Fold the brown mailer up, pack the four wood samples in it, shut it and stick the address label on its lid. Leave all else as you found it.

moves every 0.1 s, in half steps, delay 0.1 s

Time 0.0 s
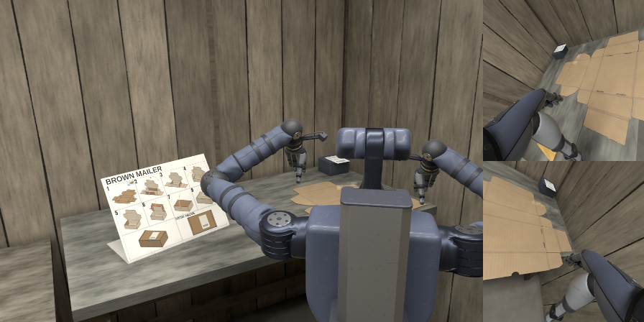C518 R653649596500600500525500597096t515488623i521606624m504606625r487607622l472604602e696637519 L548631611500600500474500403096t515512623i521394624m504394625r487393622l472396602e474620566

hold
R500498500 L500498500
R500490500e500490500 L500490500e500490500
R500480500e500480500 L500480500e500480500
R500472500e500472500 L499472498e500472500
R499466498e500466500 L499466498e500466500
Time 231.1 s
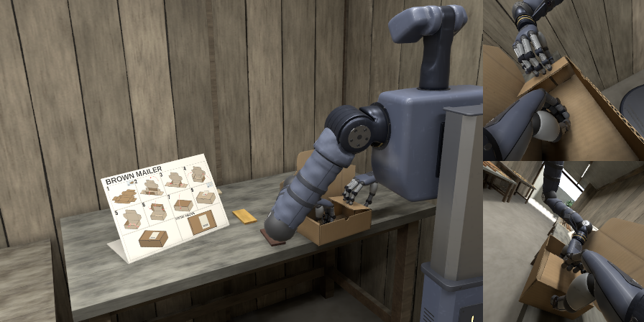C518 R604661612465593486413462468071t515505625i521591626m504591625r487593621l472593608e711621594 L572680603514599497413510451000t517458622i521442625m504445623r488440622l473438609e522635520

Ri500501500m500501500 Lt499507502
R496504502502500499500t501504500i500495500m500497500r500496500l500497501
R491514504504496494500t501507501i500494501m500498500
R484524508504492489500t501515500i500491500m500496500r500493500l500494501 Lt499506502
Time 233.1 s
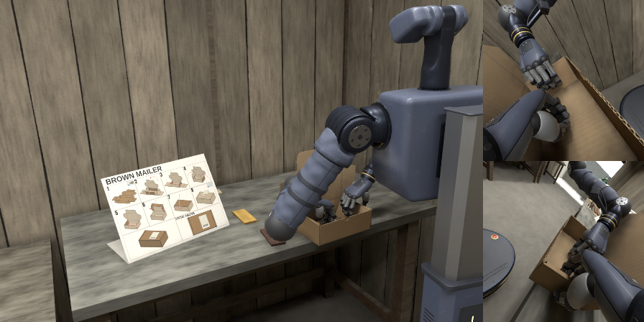C518 R602675614497600498412497452033t515524624i521572625m504573625r487570621l473571609e697618603 L572680603514599497413510451001t516458622i521441625m504444624r488440622l473438609e523635520

R501512502503498496500t500500501i500499500m500499500
Rt501503500i500499500
R504502503t501512498i500493499m500497499r500498500
R504500505t502523493i500487497m500494498r501497499
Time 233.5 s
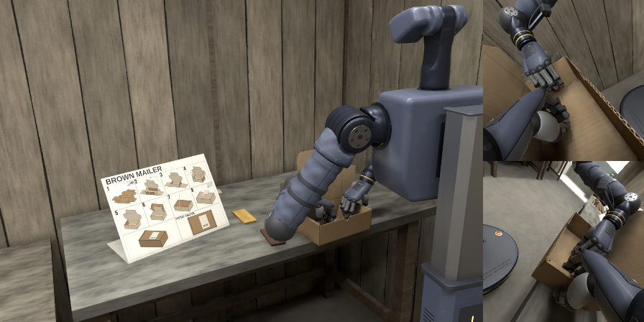C518 R603677614499600500413499451031t515526624i521571625m504572625r487569621l473569609e696618603 L572680603514599497413511451001t516458622i521441625m504444624r488440622l473438609e523635520

R507500506t503527490i500484495m500492497r501495499
R507498506i500484495
Rt503524491i499482495m500491498l499497500
Rt502523491i499481494r500496499 Lt499506502
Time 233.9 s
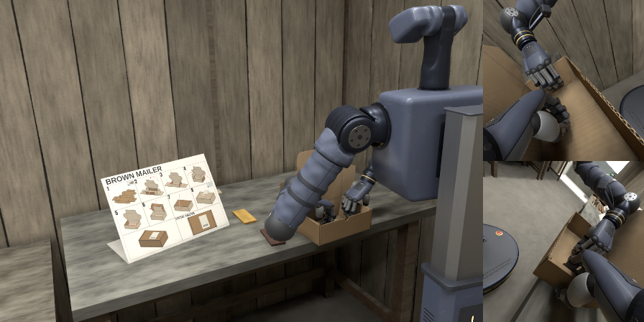C518 R604677615499600500413499451019t516534622i521567625m504568624r488567621l473568609e697618603 L572680603514599496413511451001t516458622i521441625m504444624r488440622l473438609e523635520

R502498504493500510500t502523491m500492499r500496499l500496500
R504498503488500521500t503524490i500483495m500493498r500496499l500496500
R502496504488502526500m500494498r500499500
R499496503486500526500t503522491m500495499r500499500l500497500
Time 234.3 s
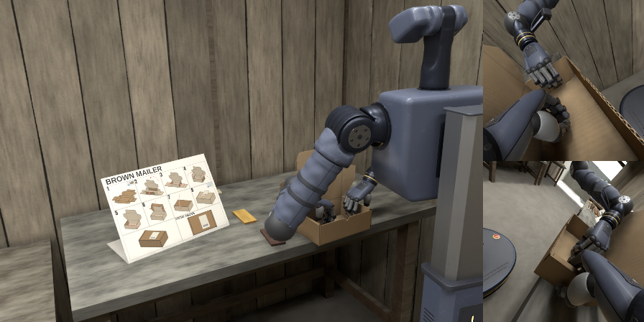C518 R605677615489599494413488452005t516539621i521558623m504560623r488562620l472563609e701620600 L572680603514599496413510451001t516459622i521441625m504445624r488440622l473438609e522635520

R499496503486500526500t502522491i499488496m500496500l500497500
R499496503487500524500i499487495m500495499r500499500
R498498501492500515500t502523490i499486495m500494498l501497499
Rt503524489i499488495m500496498r500499500
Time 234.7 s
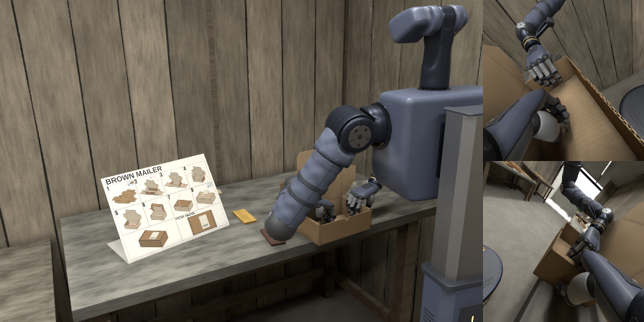C518 R605677615473595485417469453005t516538622i522557624m504558623r488562620l472563610e702623597 L572680603514599496413510451001t516458622i521441625m504444624r488440622l473438609e522635520

hold
Rl500499500
Rr500499500
Rm500496498
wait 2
R496500500505502491500
R493504499513502476500
